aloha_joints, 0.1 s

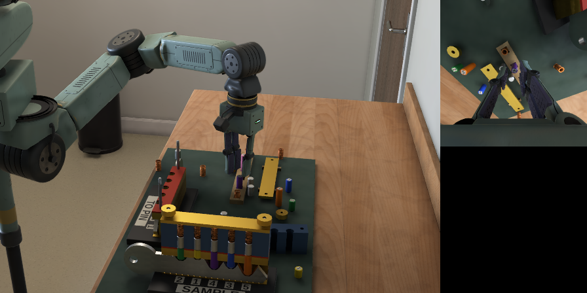R joints -62 110 75 105 66 98 81, 675 40 79, -1 0 -100, -78 62 0, 23. Torso joints 570. Base. Camera 616 -1220 744, 1 90 -44, 100 0 2
[-1.082, 1.919, 1.311, 1.837, 1.159, 1.717, 1.413, 0.19, 0.570, 0.000, 0.000, 0.000]

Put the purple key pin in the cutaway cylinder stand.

[-1.086, 1.914, 1.316, 1.839, 1.166, 1.714, 1.417, 0.20, 0.570, 0.000, 0.000, 0.000]
